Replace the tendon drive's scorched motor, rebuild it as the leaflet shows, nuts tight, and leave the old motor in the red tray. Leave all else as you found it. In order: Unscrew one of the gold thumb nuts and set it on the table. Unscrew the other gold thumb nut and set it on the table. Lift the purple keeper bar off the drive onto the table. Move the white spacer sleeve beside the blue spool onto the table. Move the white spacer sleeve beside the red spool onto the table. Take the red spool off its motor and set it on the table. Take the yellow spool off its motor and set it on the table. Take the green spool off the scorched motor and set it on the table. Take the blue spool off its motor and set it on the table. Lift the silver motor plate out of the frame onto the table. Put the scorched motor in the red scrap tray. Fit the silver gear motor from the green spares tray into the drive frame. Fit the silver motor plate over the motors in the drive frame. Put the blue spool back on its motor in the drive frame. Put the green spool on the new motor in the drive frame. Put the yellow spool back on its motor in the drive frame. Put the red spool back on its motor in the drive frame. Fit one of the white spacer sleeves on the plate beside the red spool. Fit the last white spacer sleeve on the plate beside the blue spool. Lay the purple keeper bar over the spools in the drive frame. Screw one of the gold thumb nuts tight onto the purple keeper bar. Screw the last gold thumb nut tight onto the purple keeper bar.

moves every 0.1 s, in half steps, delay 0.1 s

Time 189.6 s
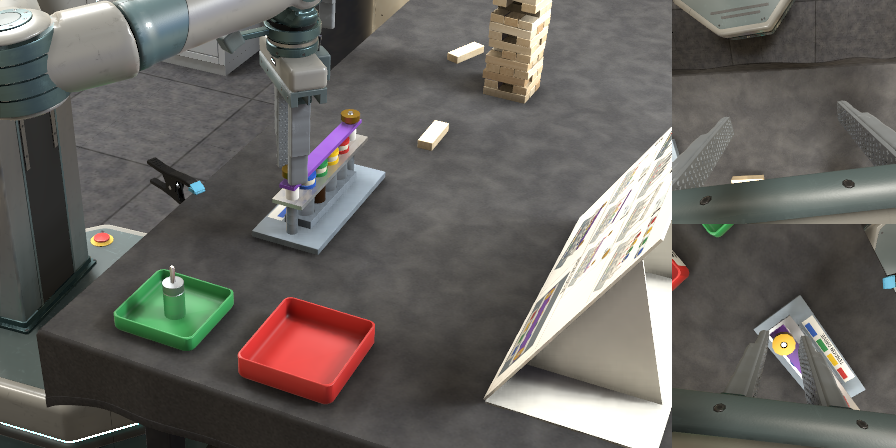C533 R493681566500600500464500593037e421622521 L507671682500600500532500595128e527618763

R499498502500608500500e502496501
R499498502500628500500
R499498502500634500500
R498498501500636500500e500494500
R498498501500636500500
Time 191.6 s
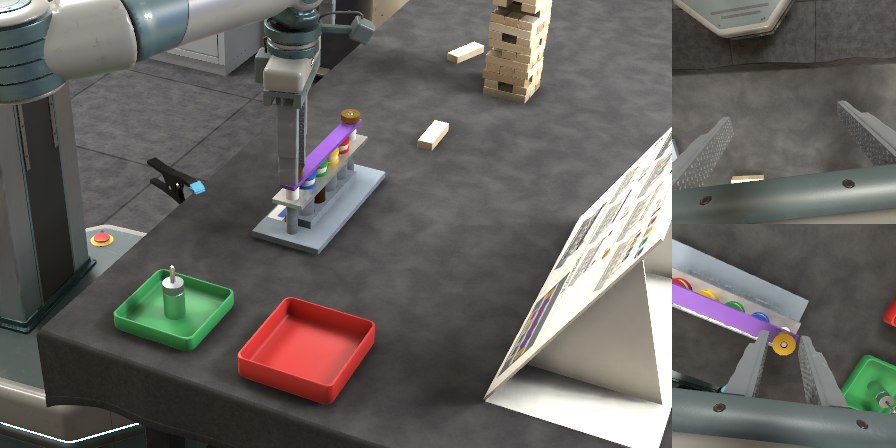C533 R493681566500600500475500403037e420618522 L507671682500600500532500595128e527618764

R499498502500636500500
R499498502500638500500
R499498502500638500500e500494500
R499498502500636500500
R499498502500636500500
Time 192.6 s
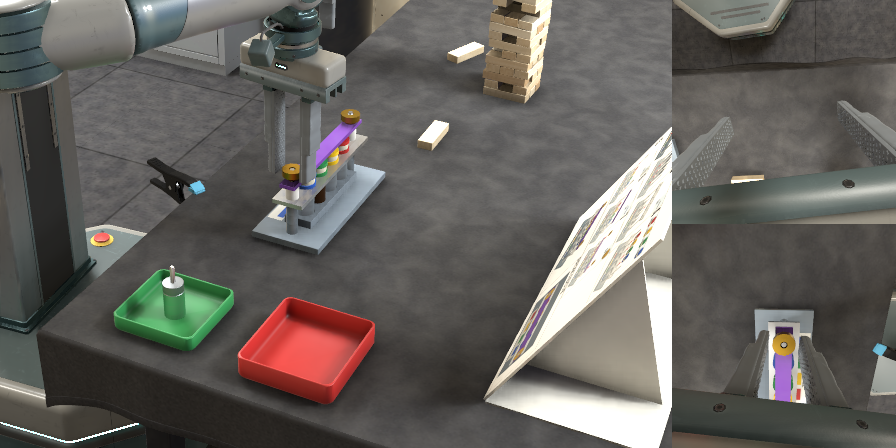C533 R493681566500600500417500555037e420615522 L507671682500600500532500595128e527618763

hold
R499498502500500500500
hold
hold
R498498501500500500463
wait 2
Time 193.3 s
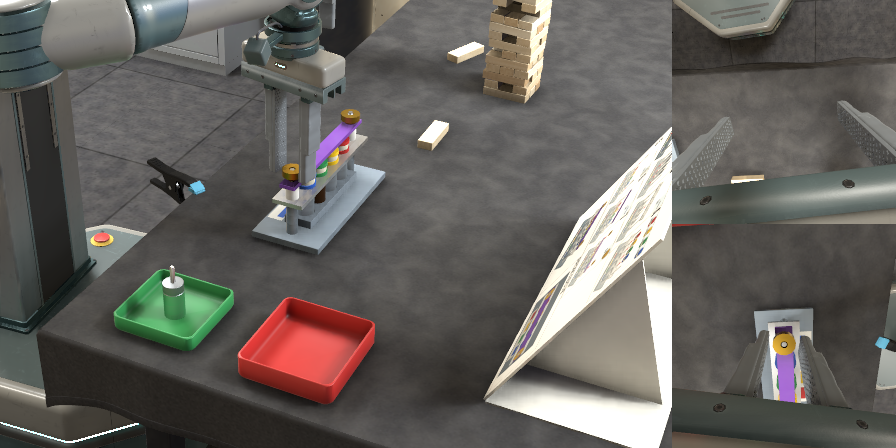C533 R493681566500600500419500558037e420615522 L507671682500600500532500595128e527618763

hold
R499498502500476500500
R499498502500432500500
R499498502500392500500
R499498502500372500500
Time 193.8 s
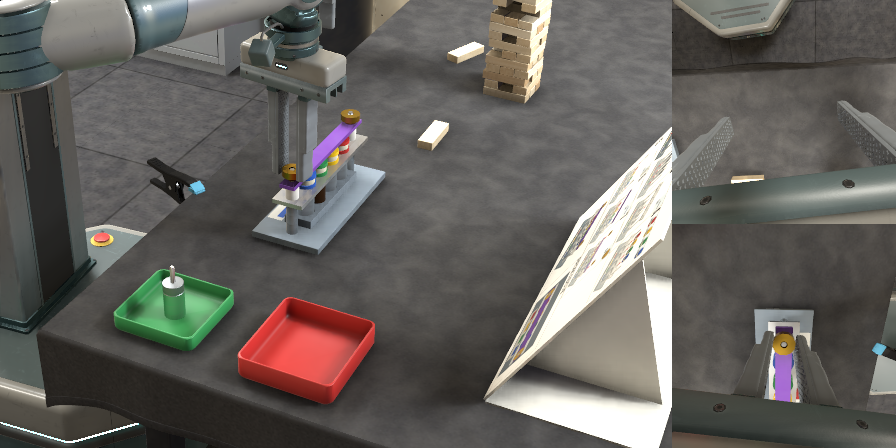C533 R493681566500600500411500546026e420615522 L507671682500600500532500595128e527618763

R498498501500366500500e506504502
R498498501500364500500
R498498501500364500500
R498498501500364500500
R498498501500364500500e504504501
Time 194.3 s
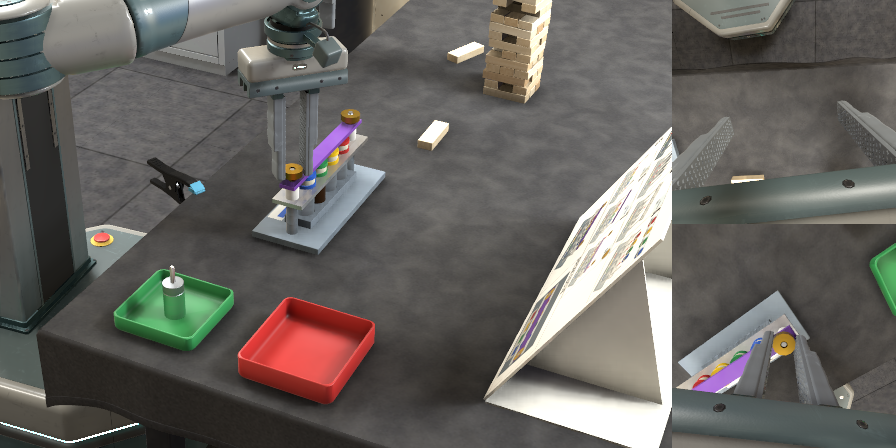C533 R493681566500600500412500452026e420617522 L507671682500600500532500595128e527618764

R498498501500364500500
R498498501500364500500
R499498502500364500500
R499498502500364500500
R499498502500364500500e504502501
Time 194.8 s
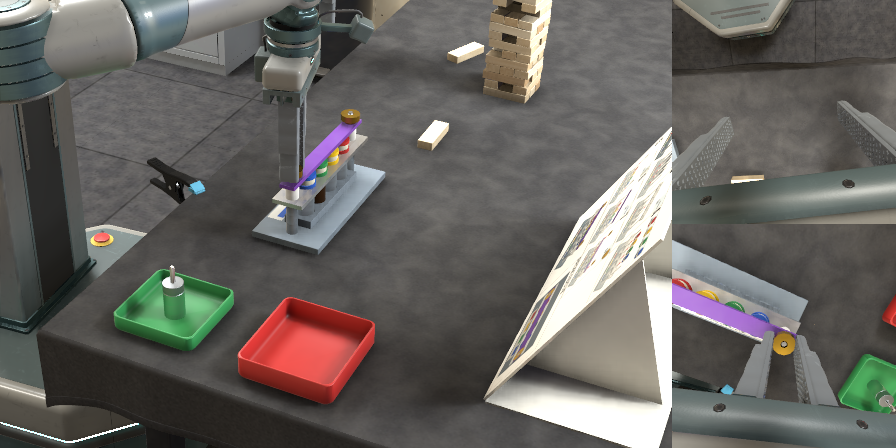C533 R493681566500600500494500400025e421618522 L507671682500600500532500595128e527618764

R499498502500364500500
R499498502500364500500
R499498502500362500500
R499498502500362500500
R499498502500364500500e504504501
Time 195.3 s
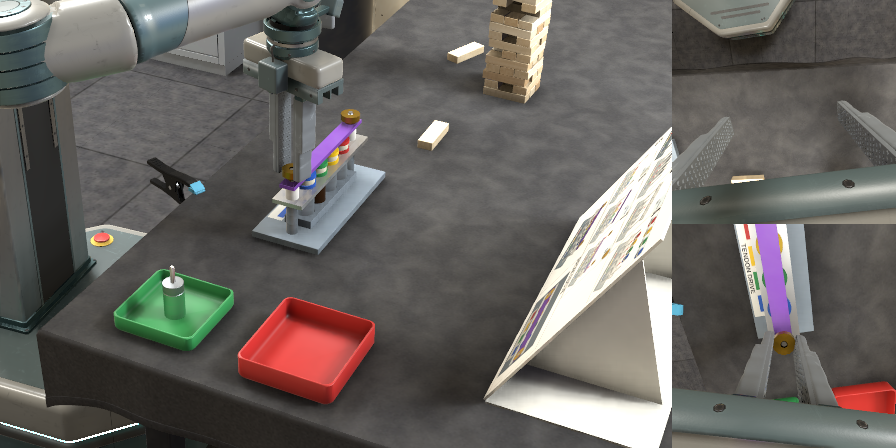C533 R493680566500600500582500442025e421619521 L507671682500600500532500595128e527618763

R499498502500364500500
R498498501500364500500
R498498501500364500500
R498498501500364500500e504506501
R498498501500364500500
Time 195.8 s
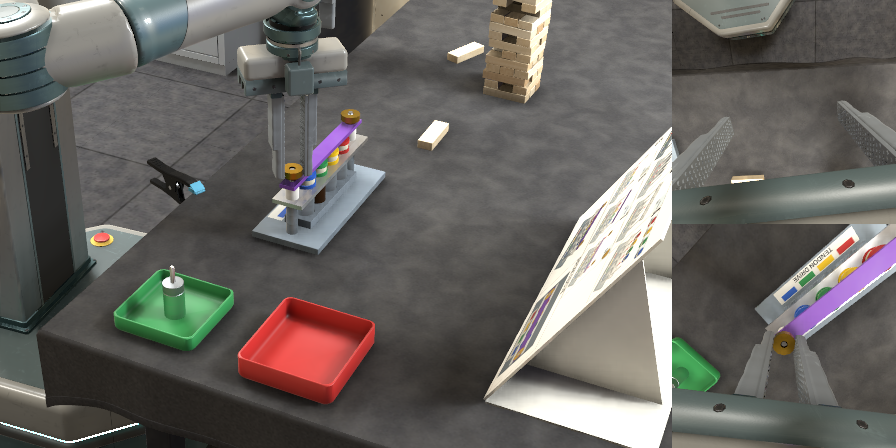C533 R493680566500600500592500539025e421621521 L507671682500600500532500595128e527618764

R498498501500364500500
R498498501500364500500e504504501
R498498501500364500500
R498498501498364499500
R498498501498388499500
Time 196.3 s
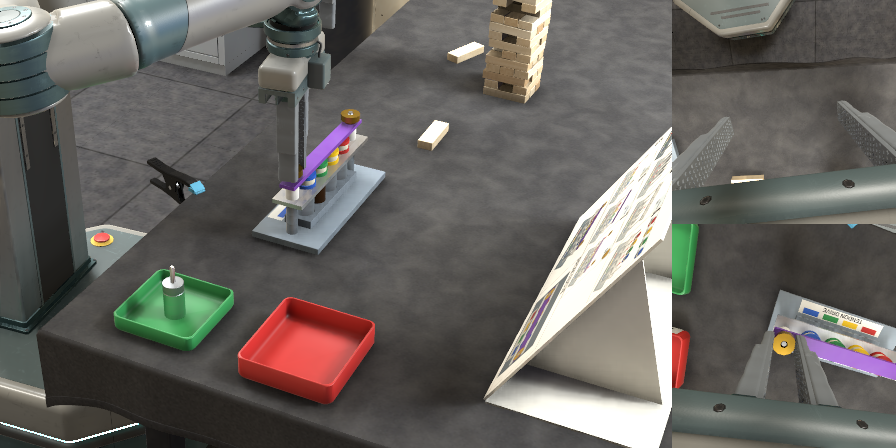C533 R493680566500600500515500599025e421622521 L508671683500600500532500595128e527618764

R498498501500430500500
R498498501500470500512
hold
hold
hold
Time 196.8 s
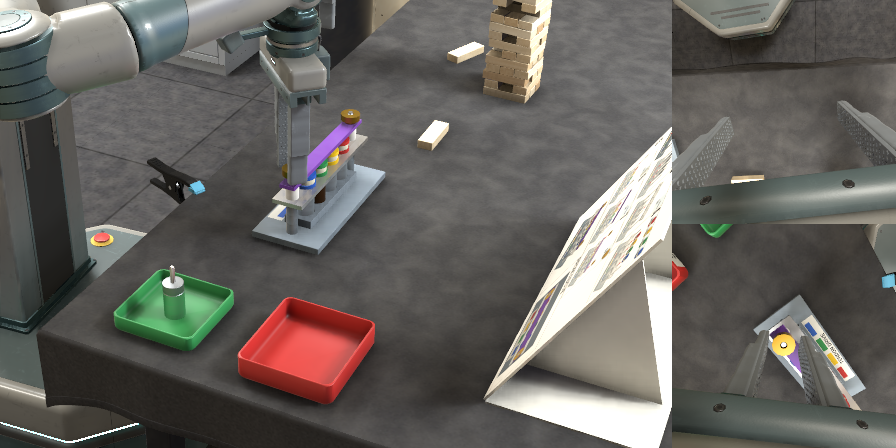C533 R493680566500600500465500594037e421623521 L507671682500600500532500595128e527618764

R499498502498526499500
R499498502500568500500e507492504
R499498502500608500500
R499498502500628500500
R499498502500634500500
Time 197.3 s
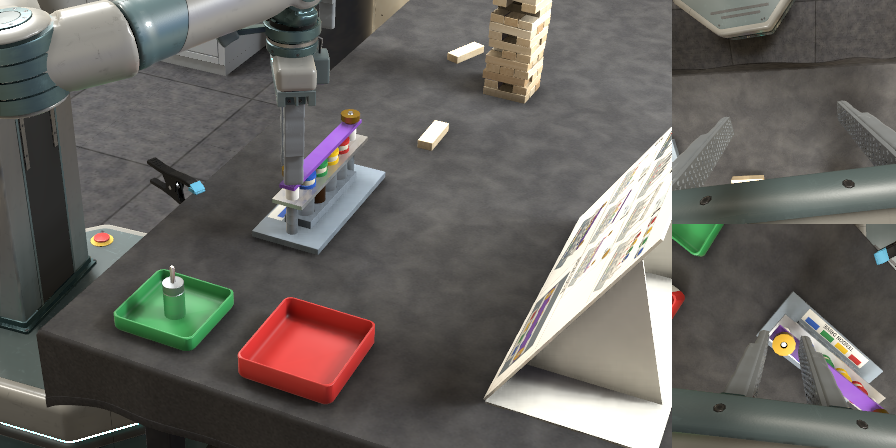C533 R493681566500600500496500600037e421622521 L507671682500600500532500595128e527618764

R498498501500636500500e502496501
R498498501500636500500
R498498501500636500500
R499498502500636500500e500494500
R499498502500636500500
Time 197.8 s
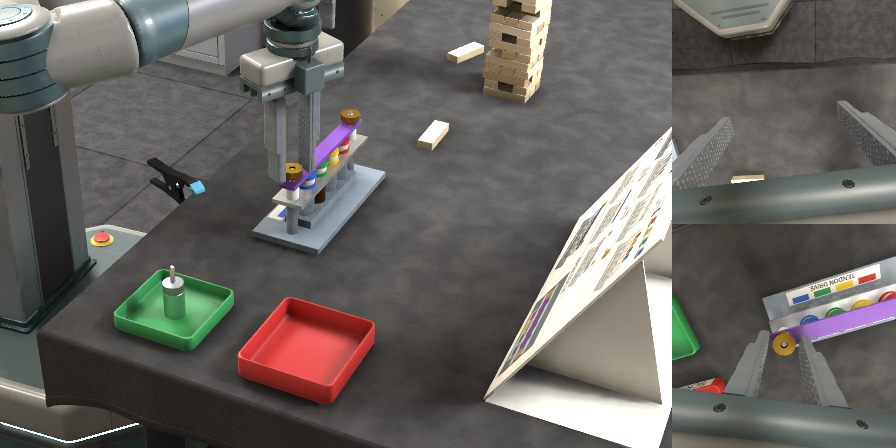C533 R493680566500600500582500557037e421621521 L507671682500600500532500595128e527618763

R499496502500636500500
R498498501500636500500
R498498501500636500500e500494500
R498498501500638500500
R499498502500638500500
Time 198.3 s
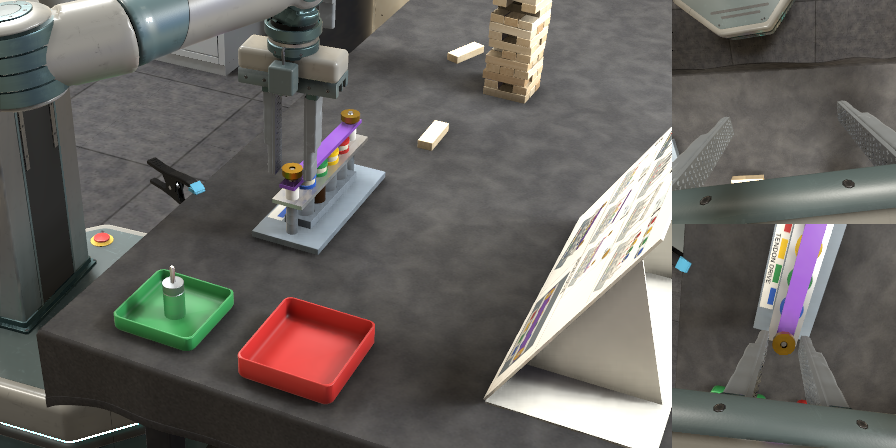C533 R493681566500600500592500460037e421620521 L507671682500600500532500595128e527618764

R499498502499636498500
R499498502498636499500e500492500
R498498501498636499500
R499498502500636500500
R499498502500636500500
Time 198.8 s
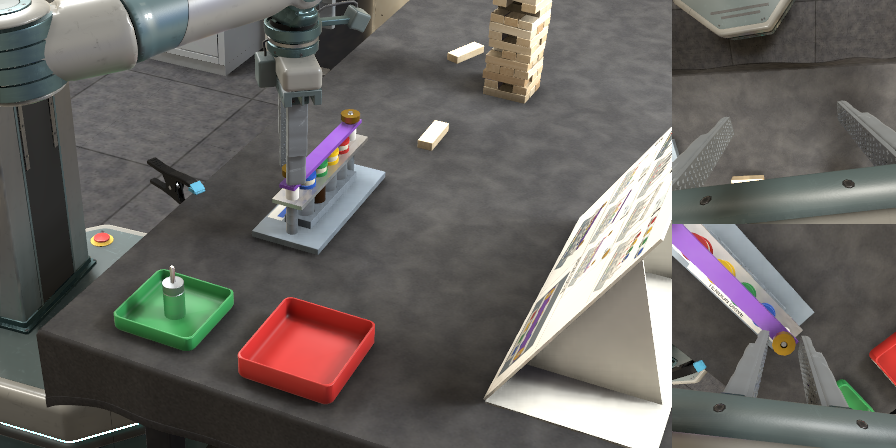C533 R493681566500600500514500401037e421618522 L507671682500600500532500595128e527618764

R499498502501636498500e500496500
R498498501500636500500
R498498501500636500500
R498498501500636500500e505492504
R499498502500636500500
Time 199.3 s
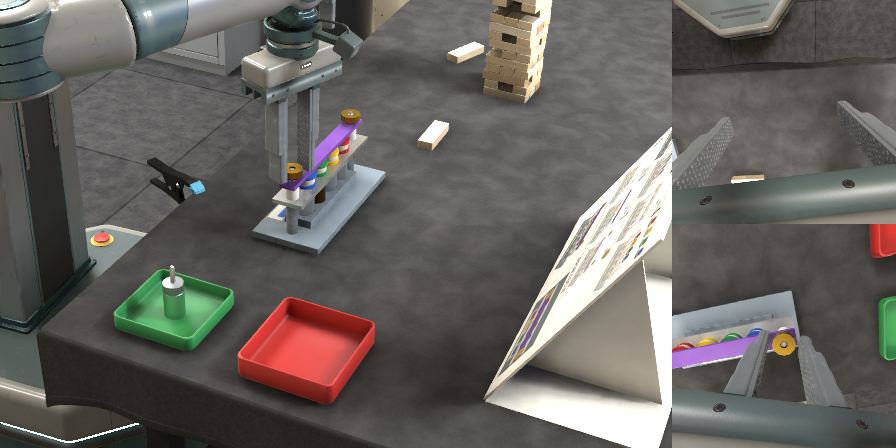C533 R493681566500600500423500436037e420618521 L507671682500600500532500595128e527618764

R499498502498636499500
R499498502500636500500
R498498501500636500500e505490504
R498498501500612500500
R498498501500570500500
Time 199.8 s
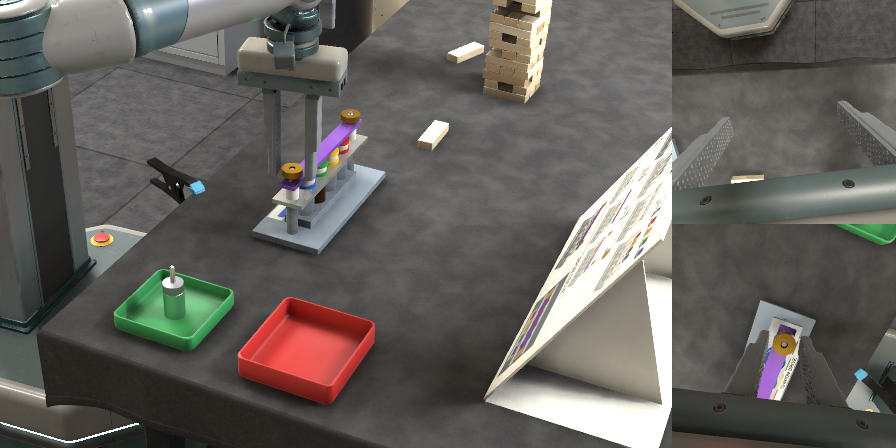C533 R493681566500600500405500531037e420616522 L507671682500600500532500595128e527618764

hold
hold
hold
hold
R499498502500500500463
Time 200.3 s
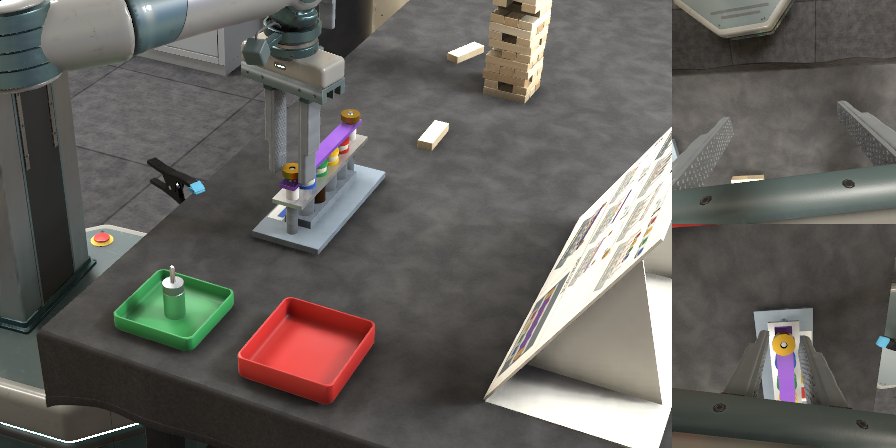C533 R493681566500600500419500559037e420615522 L507671682500600500532500595128e527618764

hold
hold
hold
R498498501500476500500
R498498501500434500500
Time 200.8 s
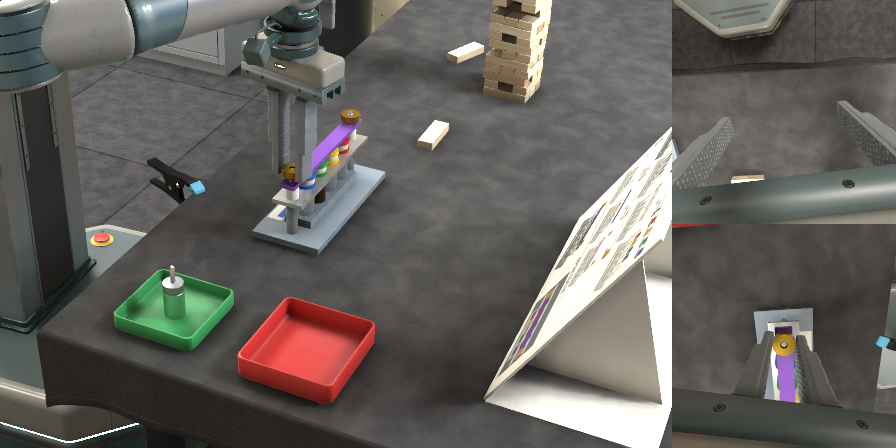C533 R493681566500600500419500559026e420615522 L507671682500600500532500595128e527618764

R498498501500396500500
R498498501500378500500
R499498502500372500500e506506502
R499498502500370500500
R499498502500370500500
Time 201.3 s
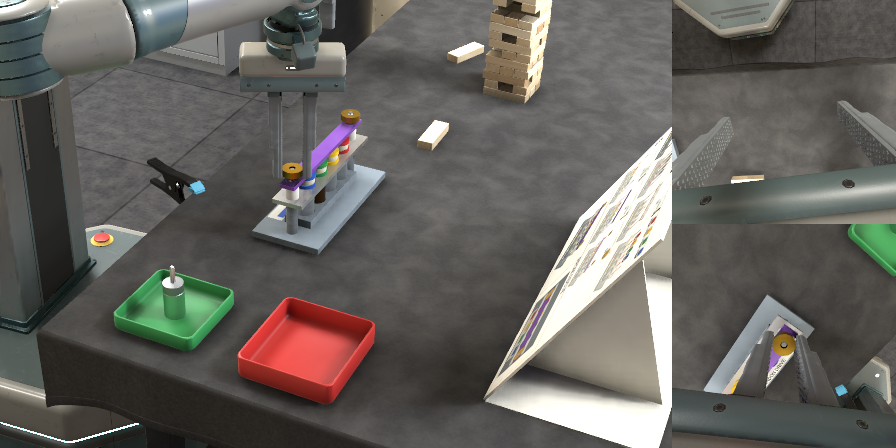C533 R493681566500600500401500485026e420617522 L507671682500600500532500595128e527618764

R499498502500370500500
R499498502500370500500e504502501
R498498501500370500500
R498498501500370500500
R498498501500370500500
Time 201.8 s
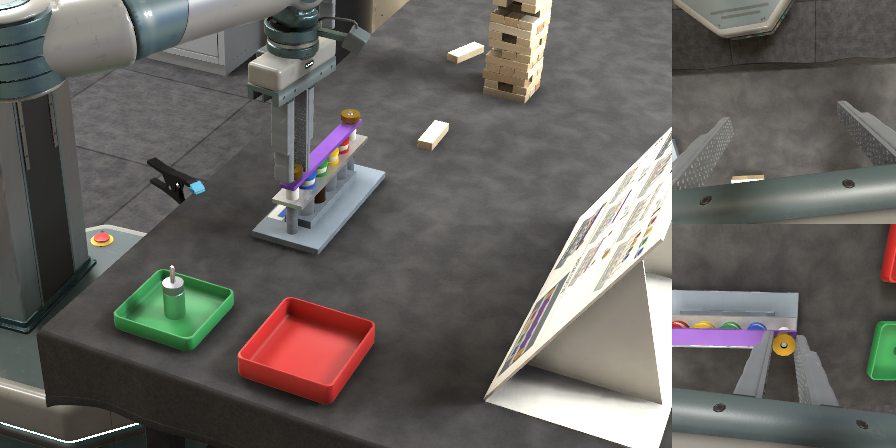C533 R493681566500600500457500410026e420618522 L507671682500600500532500595128e527618764

R498498501500370500500
R499498502500370500500e506504502
R499498502500370500500
R499496502500370500500
R499496502500370500500
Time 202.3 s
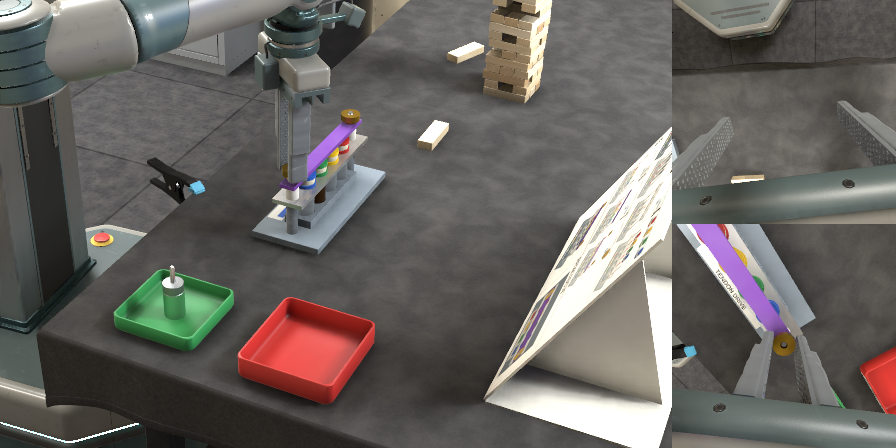C533 R493681566500600500550500413026e421619521 L507671682500600500532500595128e527618764

R499496502500370500500e504504501
R498498501500370500500
R498498501500370500500
R498496501500370500500e504504501
R498494501500370500500
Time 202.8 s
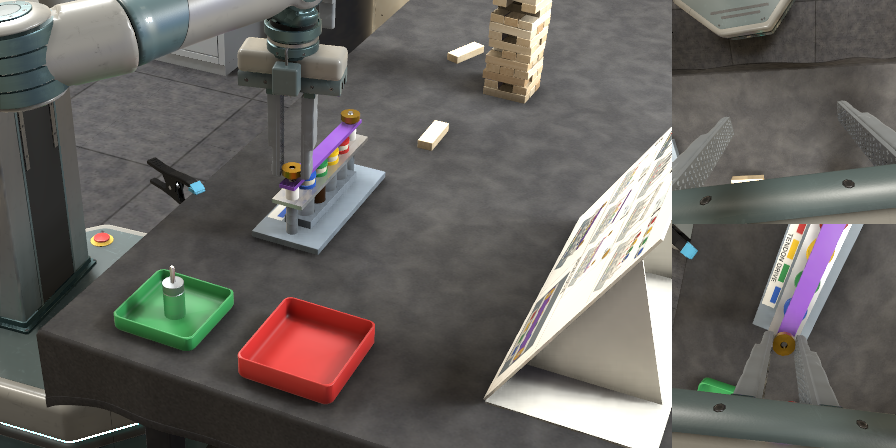C533 R493681566500600500600500492026e421620521 L507671682500600500532500595128e527618764

R498494501500370500500
R499494502500370500500
R499494502500394500500e504502501
R499496502500434500500
hold
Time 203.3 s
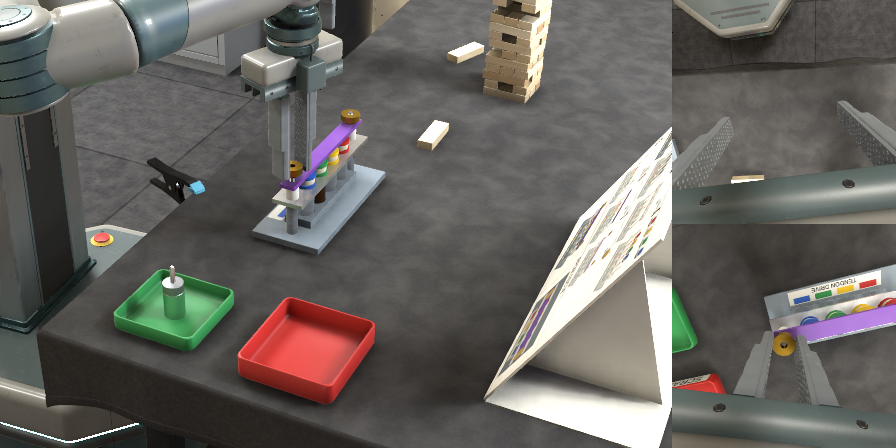C533 R493680566500600500568500573026e421621521 L507671682500600500532500595128e527618764

hold
hold
hold
R498476501
R500460500500506500500
R508458492500538500500
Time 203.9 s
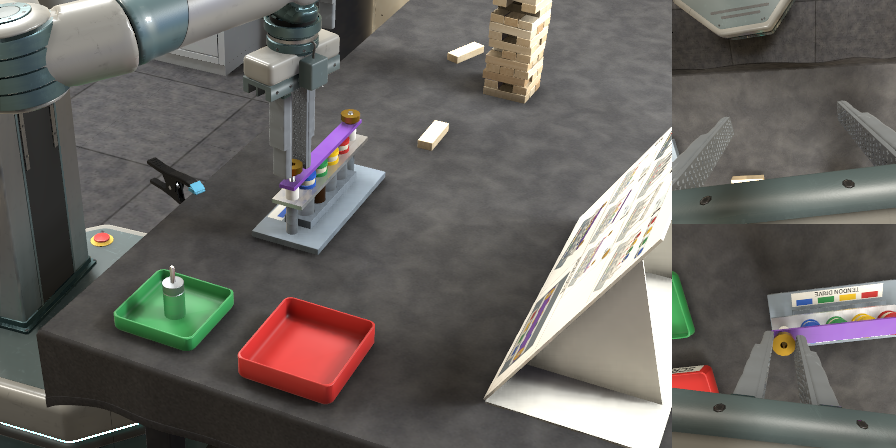C533 R493678566500600500563500577026e421621521 L508671682500600500532500595128e527618764

R515476483500574500500
R521498475500606500500e511492505
R524514471498618499500
R525524470498622499500
R524528471498624499500
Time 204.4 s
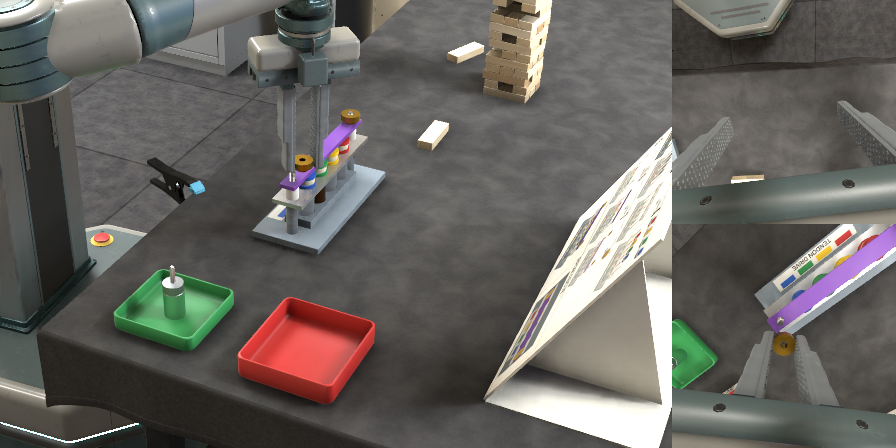C533 R497676561499600500597500526026e422618522 L507671682500600500532500595128e527618764

R524530471499624498500
R524532473499624498500e508510502
R521532475501624498500e508510502
R521532475501624498500e510510503
R521534477500624500500e512514503
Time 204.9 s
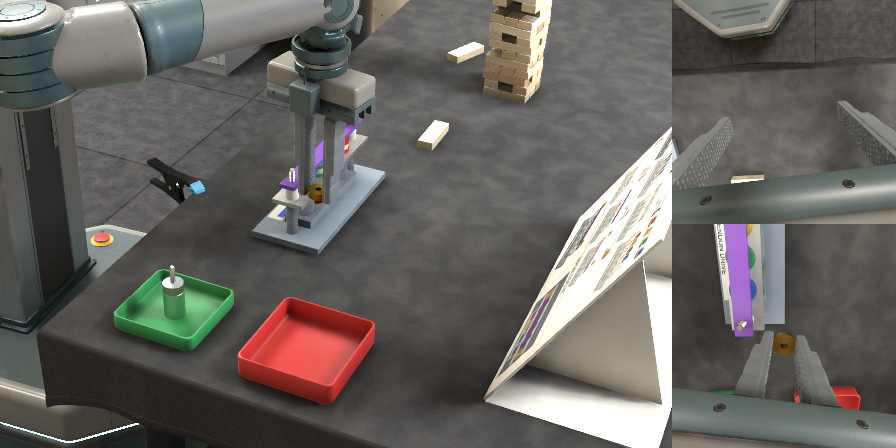C533 R502683555500600500579500438026e424620522 L507671682500600500532500595128e527618764

R521536477498624499500e515514506
R520538479498624499500e515514506 Le499500502
R518538478498624499500
R516536480499624498500
R513540483499624498500
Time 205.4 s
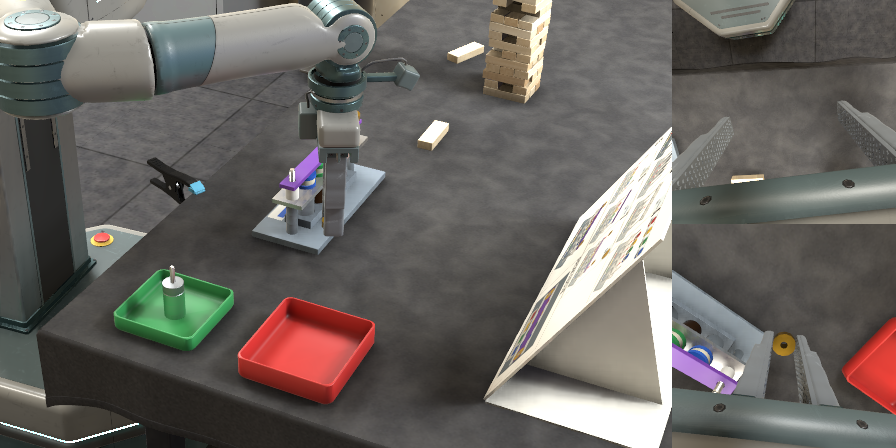C533 R507691550499600500498500400026e426623523 L508671682500600500532500595128e527617764

R512542487499624498500
R511542489500620500500
R508542492500602500500e512514503
R503540497500578500500e511516505
R500530500498546499500e506510502
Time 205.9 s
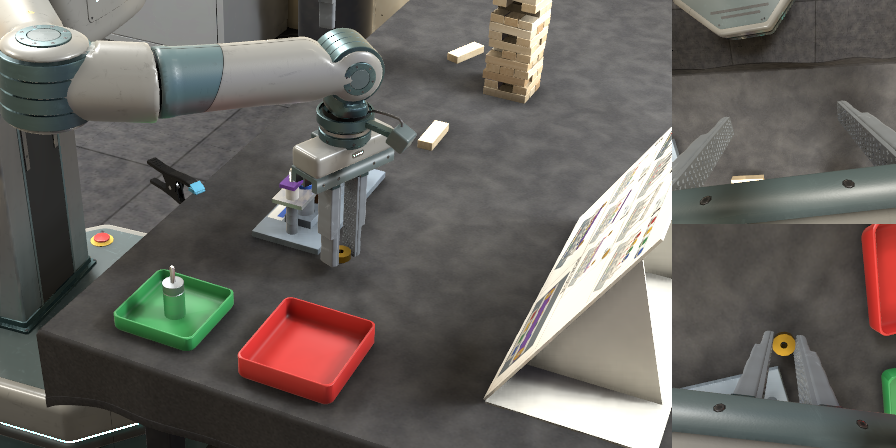C533 R509701547500600500423500436026e427628524 L508671682500600500532500595128e527617764

R498522501500522500500
R499510502
hold
hold
hold
R498498501500500500515
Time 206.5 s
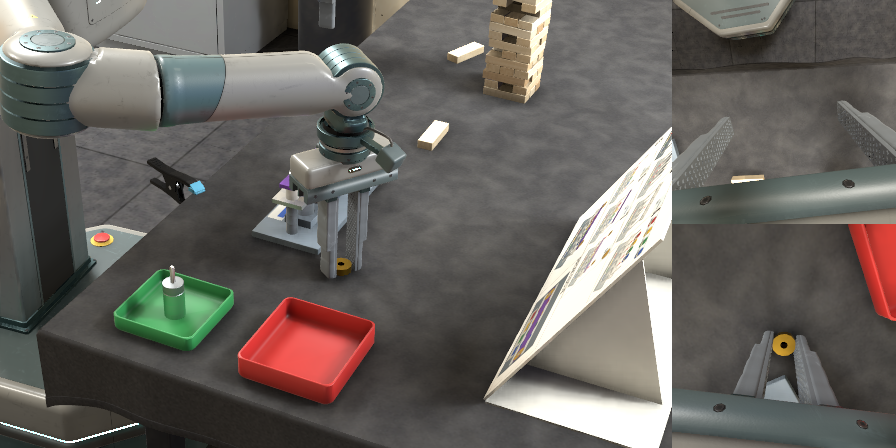C533 R510705547500600500414500448026e428629524 L507671682500600500532500595128e527617764

hold
hold
hold
R499484502
R499462502
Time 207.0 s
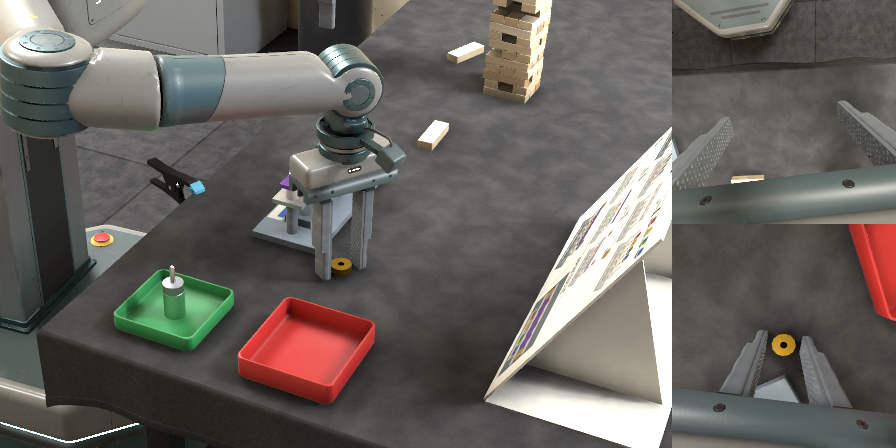C533 R509705547500600500414500448041e428629524 L507671682500600500532500595128e527617764

R500432506498506499500
R500404516498516499500
R500396537500528500500
R500404568500536500500
R503428596500540500500
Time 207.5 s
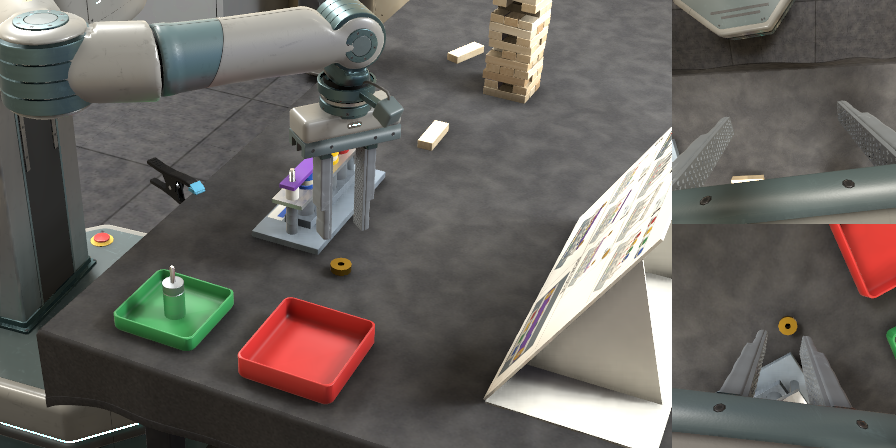C533 R510689550500600500409500458041e428623524 L507671682500600500532500595128e527617764

R504448615500540500500e547470525
R503466625500542500500e557472532
R502478629502542501500
R503484632502542501500
R504488630502542501500
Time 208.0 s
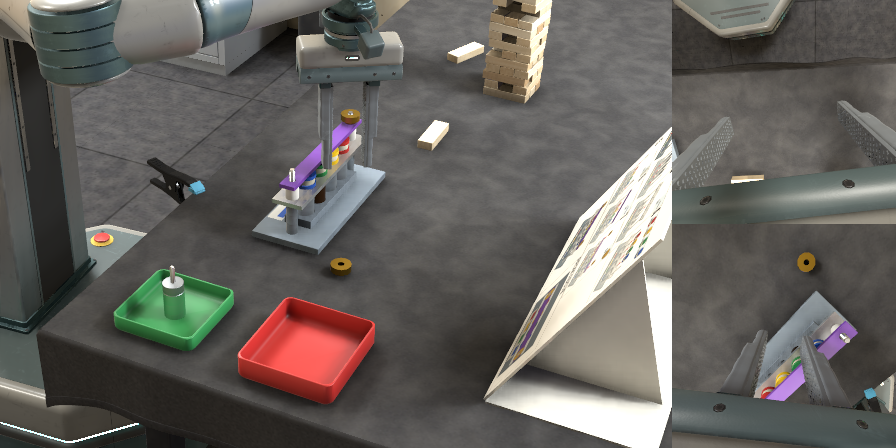C533 R510680575501600500401500487041e437617529 L507671683500600500532500595128e527617764

R504488630500542500500
R502486627500542500500
R501484616502542501500
R501482594502542501500e553478548
R501484565502534501500
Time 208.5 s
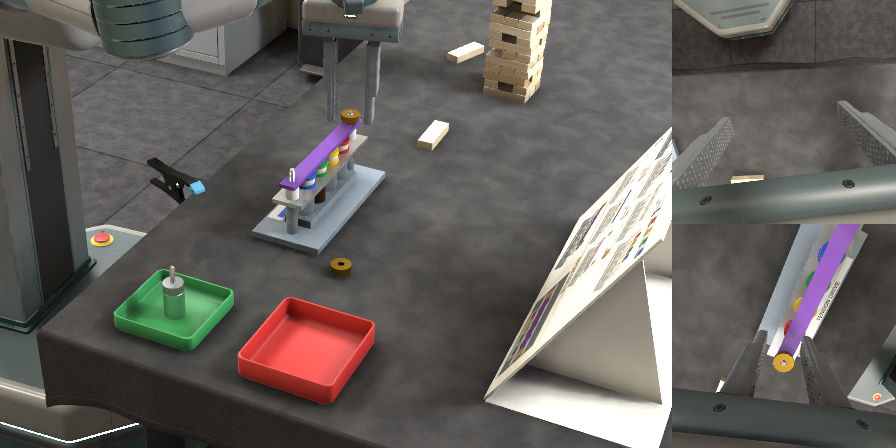C533 R512677602500600499402500519041e452613540 L508671683500600500532500595128e527617764

R499488533500522500500
hold
R498498501
hold
hold
hold
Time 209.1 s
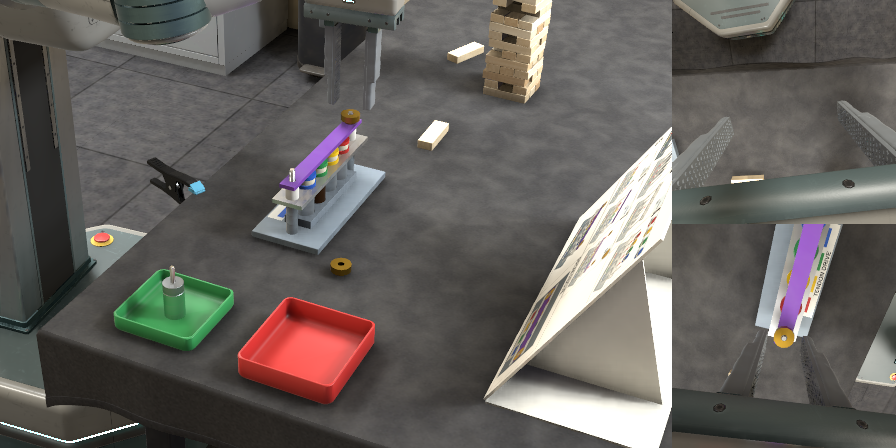C533 R512676608500600499405500531041e456610544 L508671683500600500532500595128e527617764

hold
R500498500
hold
hold
R498500499
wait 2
R498510499
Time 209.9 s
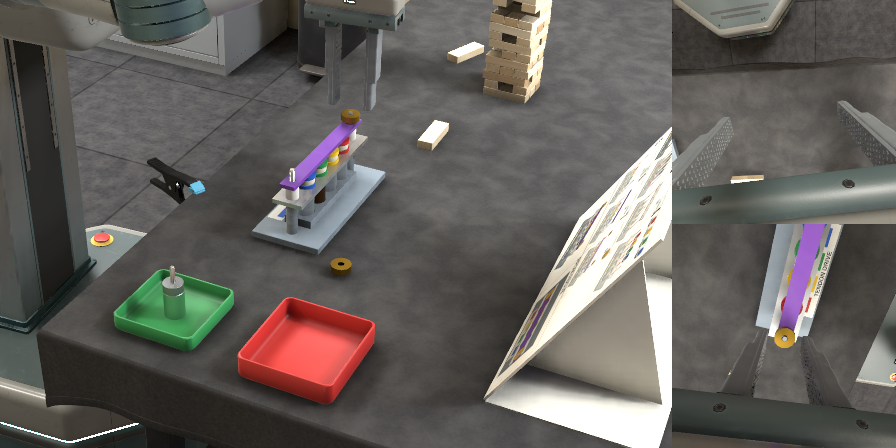C533 R512676608500600499405500531041e456610544 L508671683500600500532500595128e527617764

R498522499
R498528501
R498526501
R498518501
R498510499
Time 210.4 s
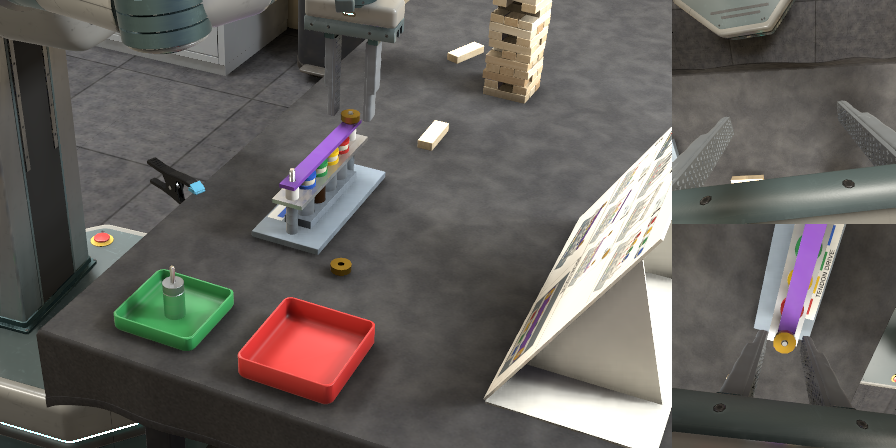C533 R512681608500600499405500531041e456613544 L508671683500600500532500595128e527617764

R498504499
hold
R498500501502500501460
hold
hold
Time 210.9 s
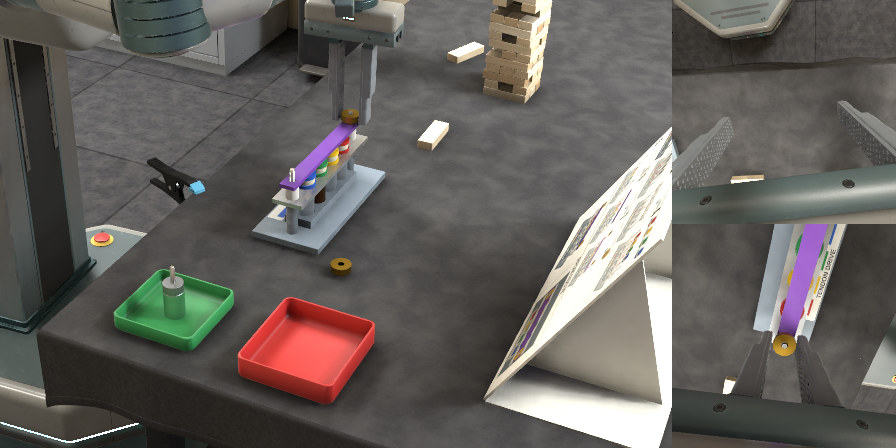C533 R512682608500600500405500531027e456614544 L507671683500600500532500595128e527617764

R500498500500500500500
R500498500500492500500
R500498500500454500500
R498498499500412500500
R498498499500378500500
R498498499500366500500
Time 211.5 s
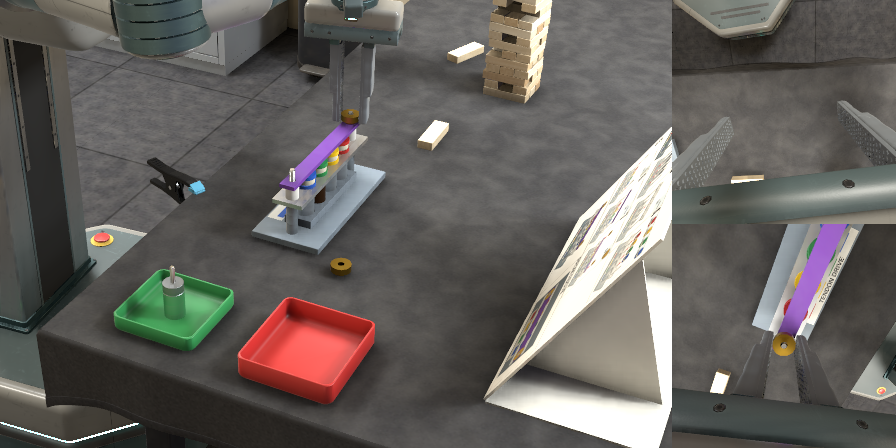C533 R512682608500600500400500510026e456615543 L507671683500600500532500595128e527617764

R498498499500364500500e502508501
R498498499500364500500
R498498499500364500500
R498498499500364500500
R498498499500364500500
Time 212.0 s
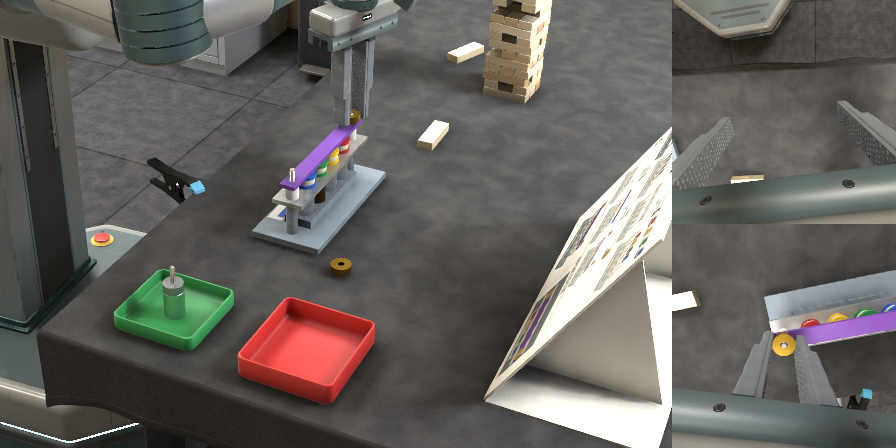C533 R512682608500600500438500421026e457617543 L508671683500600500532500595128e527617764

R498498499500364500500
R498498499500364500500e502508501
R498498499500362500500
R498498499500362500500
R498498499500364500500
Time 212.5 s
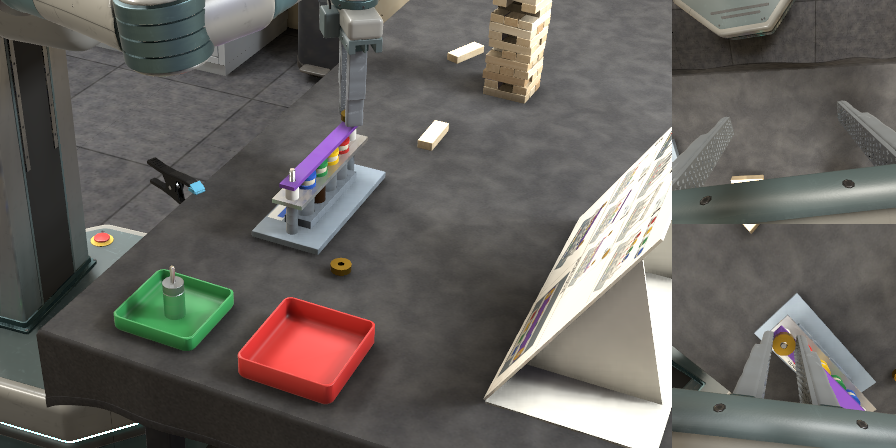C533 R512682608500600500534500406026e457619543 L508671683500600500532500595128e527617764

R498498499500364500500
R498498499500364500500
R498498499500364500500e503504503
R498498499500364500500
R498498499500364500500
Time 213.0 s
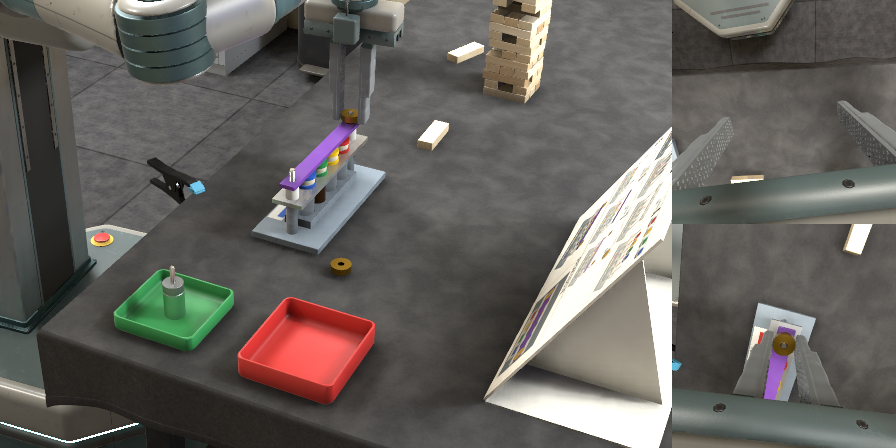C533 R512682608500600500598500480026e457622543 L508671683500600500532500595128e527617764

R499498498500362500500
R499498498500362500500
R499498498500364500500
R499498498500364500500e503502503
R500498500500364500500
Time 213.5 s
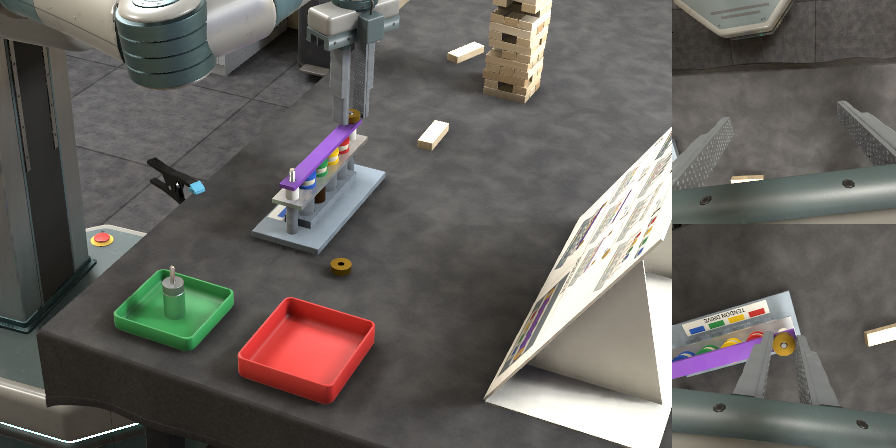C533 R512682608500600500568500573026e457623543 L508671683500600500532500595128e527618764

R500498500500364500500
R500498500501364498500
R500498500501364498500
R500498500501370498500
R500498500500408500500
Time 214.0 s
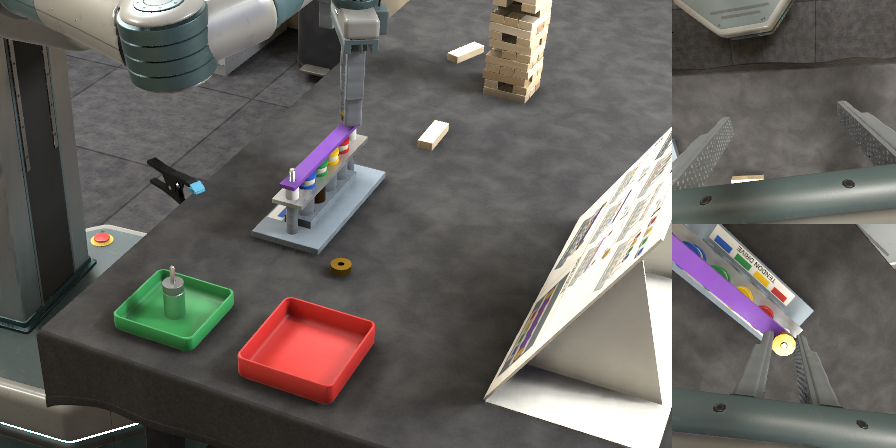C533 R512682608500600500474500597026e458624543 L508671683500600500532500595128e527617764

R500498500500452500510
hold
hold
R498498501
R498498501501508498500
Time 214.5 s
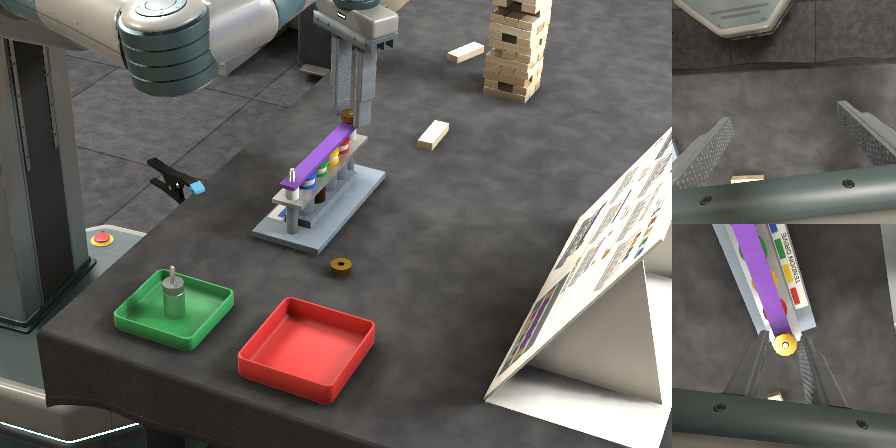C533 R512682608499600500438500579036e458625544 L508671683500600500532500595128e527617764

R498498501501544498500
R498498499500588500500e500494500
R498498499500620500500
R498498499500634500500
R498498501500636500500
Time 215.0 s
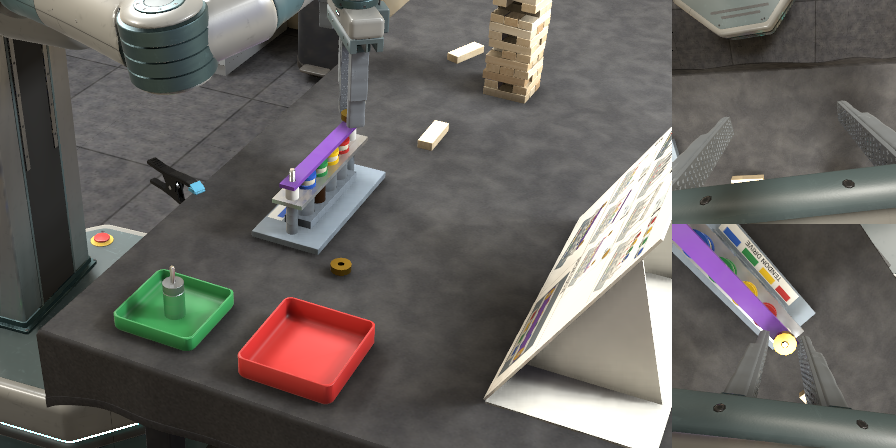C533 R512681608500600500484500599036e458624543 L508671683500600500532500595128e527617764

R498498501500636500500e501490502
R498498501500636500500
R498498499500636500500
R498498499500636500500
R498498499500636500500
